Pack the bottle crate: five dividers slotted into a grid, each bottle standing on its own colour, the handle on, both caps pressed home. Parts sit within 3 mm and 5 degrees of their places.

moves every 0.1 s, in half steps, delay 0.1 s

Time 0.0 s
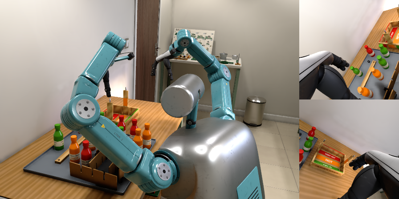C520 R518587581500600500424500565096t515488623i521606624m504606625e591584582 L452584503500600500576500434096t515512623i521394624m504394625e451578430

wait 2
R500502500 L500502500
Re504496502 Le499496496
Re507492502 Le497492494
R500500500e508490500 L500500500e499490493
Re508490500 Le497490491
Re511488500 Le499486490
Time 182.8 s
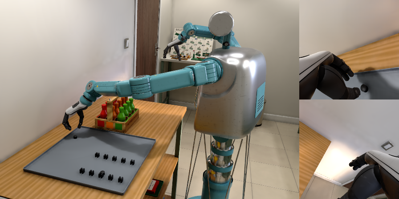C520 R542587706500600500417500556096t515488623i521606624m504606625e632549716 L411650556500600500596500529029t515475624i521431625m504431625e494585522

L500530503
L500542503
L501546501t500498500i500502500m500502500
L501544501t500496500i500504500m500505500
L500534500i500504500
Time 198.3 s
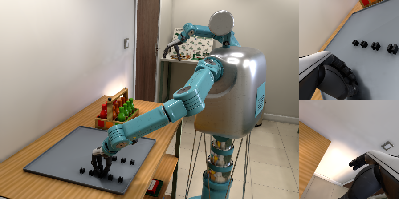C520 R542587706500600500417500556096t515488623i521606624m504606625e632549716 L458662482500600500578500437011t515468624i521442626m504442625e537582474

L502428511t501492498
L502410523m500503499
L503408544500502500500t501491498i499506498m500504499
L503416562500504500500t501490497i499507497
L506430579m500504498
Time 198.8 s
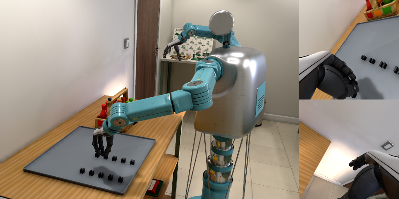C520 R542587706500600500417500556096t515488623i521606624m504606625e632549716 L458641488500600500577500436011t515468624i521442625m504442626e543575472

L505442591501504499500e504488499
L506454598501506499500
L506462601
L506470604500504500500
L506474604500506500500
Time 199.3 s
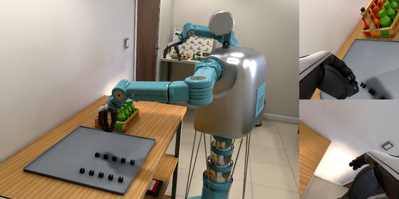C520 R542587706500600500417500556096t515488623i521606624m504606625e632549716 L460628513500600499575499434010t515468624i521442625m504443625e544571471

L508476605503506500500
L508476605503504500500
L508476605501504499500
L508476605500506500500
L506476606500506500500
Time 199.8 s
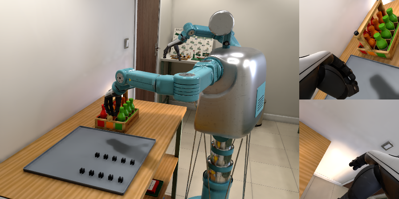C520 R542587706500600500417500556096t515488623i521606624m504606625e632549716 L462621544500600500571500430010t515468624i521442625m504443625e530570477

L506476604500504500500
L506476604501504501500
L508476605501506501500
L508476605500506500500
L508476605500504500500
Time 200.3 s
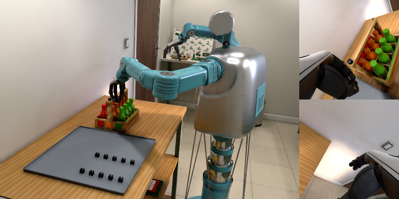C520 R542587706500600500417500556096t515488623i521606624m504606625e632549716 L464615569500600500568500427010t515468624i521442625m504443625e516571486

L506476604500504500500
L506476604501506501500e439494578
L508476605
L508474605500504500500
L506476606501506499500
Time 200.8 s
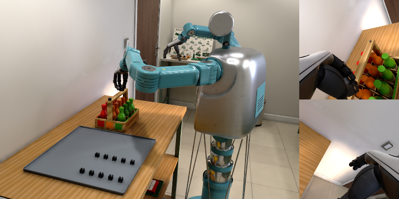C520 R542587706500600500417500556096t515488623i521606624m504606625e631549716 L466608600500600500565500424010t515468624i521442625m504443625e497571511

L506480606501506501500
L508486605501504501500
L508494605501504501500
L508512602500506500500e485496596
L507530595
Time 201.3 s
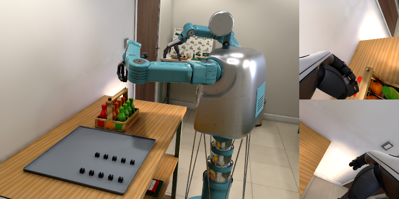C520 R542587706500600500417500556096t515488623i521606624m504606625e631549716 L468605625500600500562500421010t515468624i521442625m504443625e490570532

L505542564501502501500
L503550533501502501500
L501534510
L499512501
hold
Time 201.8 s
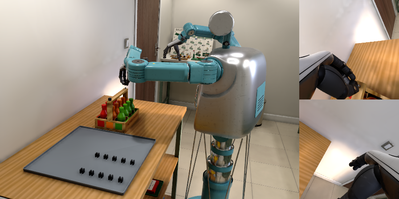C520 R542587706500600500417500556096t515488623i521606624m504606625e632549716 L469614637500600500560500420010t515468624i521442625m504443625e489573545

L500500500
L500502500
L499510501
L499518501
L499518501
L500512500
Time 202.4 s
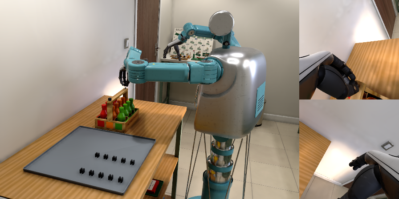C520 R542587706500600500417500556096t515488623i521606624m504606625e632549716 L468616637500600500560500420010t515468624i521442625m504443625e489574545

L500510500
L500508500
L500506500
hold
hold
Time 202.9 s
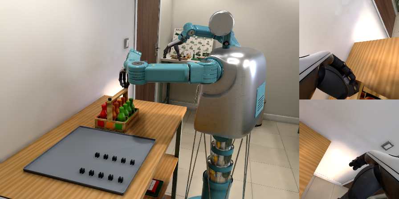C520 R542587706500600500417500556096t515488623i521606624m504606625e632549716 L468618638500600500560500420010t515468624i521442625m504443625e489576545

hold
hold
L500502500t501492498i500505499m500502500
Lt500497500i500502500m500501500
L500504500t500501500i500499500m500499500
Lt500501500m500499499
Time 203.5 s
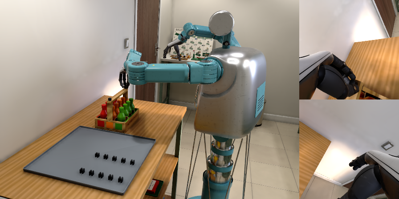C520 R542587706500600500417500556096t515488623i521606624m504606625e632549716 L469619637500600500560500420011t515468624i521442625m504442626e489576545

Lt500502499i500498499m500498499
Lt500502500i500498500m500497500
Lt500506500i500493500m500493500
Li500493500m500492500
Lt500503500i500494500
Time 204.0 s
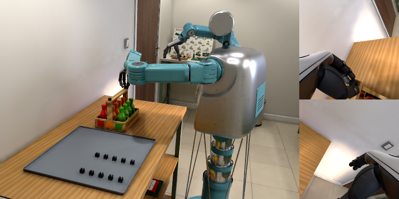C520 R542587706500600500417500556096t515488623i521606624m504606625e632549716 L468619637500600500560500420018t515472624i521438625m504439625e489576545

hold
L500496500t500499500
L500484500
L497470503
L490470512
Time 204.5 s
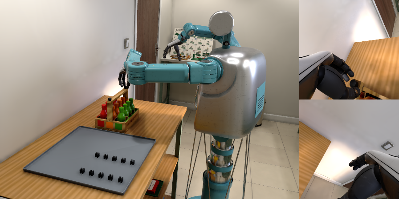C520 R542587706500600500417500556096t515488623i521606624m504606625e632549716 L468618637500600500560500420027t515474624i521432625m504433625e489575545

L482482522
L484502521
L490516512
L496520504
L497516500
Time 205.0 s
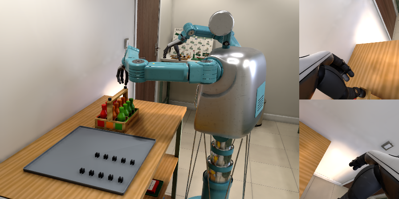C520 R542587706500600500417500556096t515488623i521606624m504606625e632549716 L465615641500600500560500420027t515474624i521432625m504432625e489574550

L499518499e500500494
L499522499
hold
hold
L499512499
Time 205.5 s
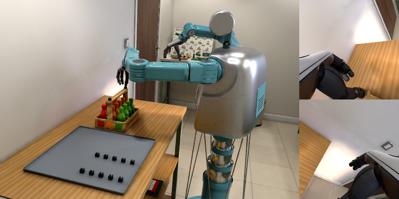C520 R542587706500600500417500556096t515488623i521606624m504606625e632549716 L465616642500600500560500420027t515475624i521432625m504432625e489574550

L499504499
L503490494
L506480489t499500500
L515484481
L521502478
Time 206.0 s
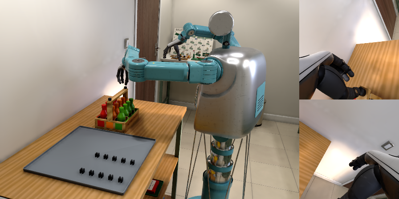C520 R542587706500600500417500556096t515488623i521606624m504606625e632549716 L467614639500600500560500420027t515474624i521432625m504432625e489573547

L515516484
L504522493t500498500i500502500m500502500
L500524500t500495500i500507500m500504500
L500522500i500509500m500504500
L500514500t500496500i500504500m500504500
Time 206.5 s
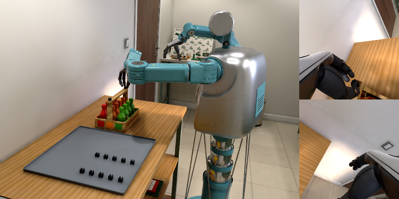C520 R542587706500600500417500556096t515488623i521606624m504606625e632549716 L469618637500600500560500420021t515471624i521436625m504435625e489575545

Lt500496500i500504500m500504500
Lt500496500i500499500m500504500
Lt500501500m500501500
Lt501497499i500502499
Lt501496499
Li499504499m500501500
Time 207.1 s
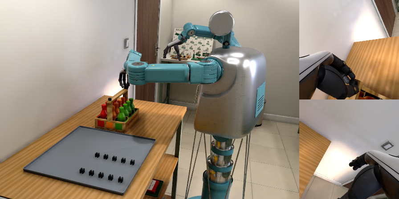C520 R542587706500600500417500556096t515488623i521606624m504606625e632549716 L469620637500600500560500420013t515468624i522440625m504439625e489576545

hold
Lt500496499
Lt500495499
Li500504500
L500498500i500504499
L500494500t500494499i500505499m500501500
Lm500502499
Lt501493498i500506498
Lt501492497
Lt501491498i500507498
Lt500493498i499505499
L500500500t500498500i500502500
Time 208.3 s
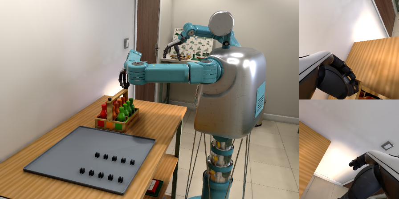C520 R542587706500600500417500556096t515488623i521606624m504606625e632549716 L469619637500600500560500420011t515467624i522441626m504441625e489576545

L500504500t500501500i500499500m500499500
Lt500501500i500499500m500498500
Lt500502499i500498499m500497500
Lt500502500i500497500m500497500
Lt500506500i500493500m500494501
Lm500494500
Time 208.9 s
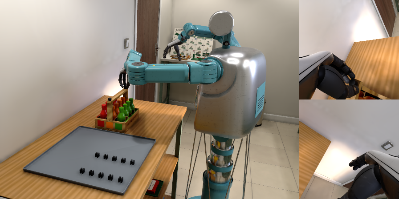C520 R542587706500600500417500556096t515488623i521606624m504606625e632549716 L469620637500600500560500420017t515470624i522438626m504438625e489576545

hold
Lm500498500
L500502500
hold
Lt501500500
hold
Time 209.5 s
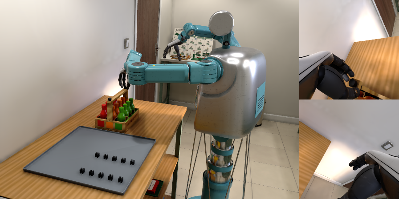C520 R542587706500600500417500556096t515488623i521606624m504606625e632549716 L469620637500600500560500420027t515475624i521432626m504432625e489576545

hold
L501480499t500505500i500495500m500495500
L506458495t500510500i500489500m500489500
L516436485t500511500i500488500m501488500
L529428473t500508500e499464476
L545434458e501466460
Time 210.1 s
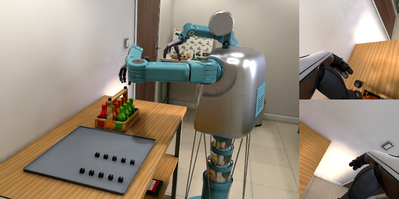C520 R542587706500600500417500556096t515488623i521606624m504606625e632549716 L471610635500600500560500420047t515484625i521422626m504422625e489573543

L557450444m500499500e505474449
L563466439e508482444
L563480439e509490445
L551492449e509494456
L537498466
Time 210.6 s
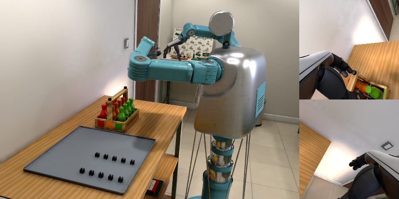C520 R542587706500600500417500556096t515488623i521606624m504606625e632549716 L486600620499600500560501420052t515487625i521420626m504420625e491567530

L519500482
hold
hold
hold
hold
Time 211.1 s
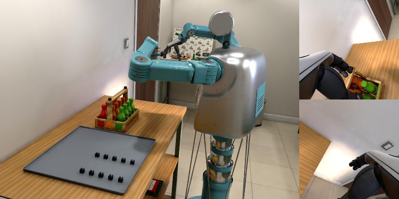C520 R542587706500600500417500556096t515488623i521606624m504606625e632549716 L490600617500600500560500420052t515487625i521420626m504420625e492566526

hold
hold
hold
hold
hold
